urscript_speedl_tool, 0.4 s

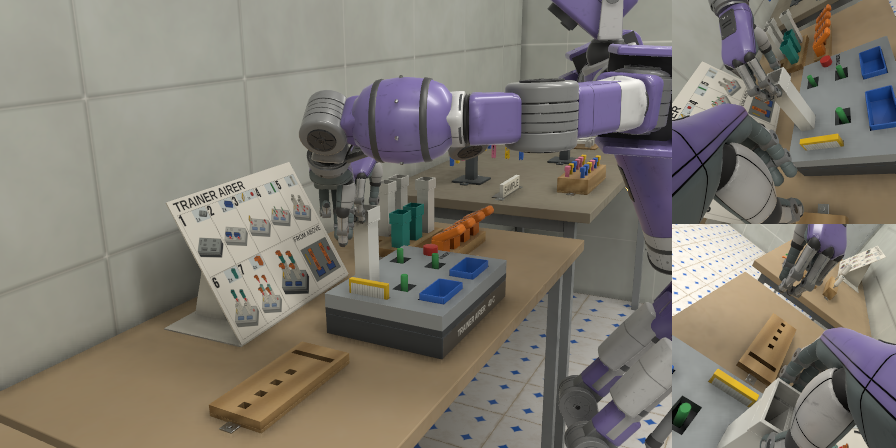R 43 339 1281, 0 100 0, -52 0 -85, 41, tips 15 19 124, 24 75 125, 6 75 125, -10 43 56. L -1 320 1072, 0 100 0, -3 0 -100, 20, tips 15 -29 124, 23 -64 126, 6 -64 125, -10 -40 66. Base. Camera 563, -1 27 96, 100 4 0

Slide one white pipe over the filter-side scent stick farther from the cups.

speedl(in_tool([0.003, 0.001, 0.025, 0.01, -0.01, 0.00]), a=5) # right
rq_move(184) # right
set_thumb([0.000, 0.000, 0.000]) # right
set_index([0.000, 0.000, 0.000]) # right
set_middle([0.000, 0.000, 0.000]) # right
set_ring([0.000, 0.000, 0.000]) # right
speedl(in_tool([0.000, 0.000, 0.000, 0.00, 0.00, 0.00]), a=5) # left
rq_move(201) # left
set_thumb([0.000, 0.000, 0.000]) # left
set_index([0.000, 0.000, 0.000]) # left
set_middle([0.000, 0.000, 0.000]) # left
set_ring([0.000, 0.000, 0.000]) # left
set_base([0.000, 0.000, 0.000])
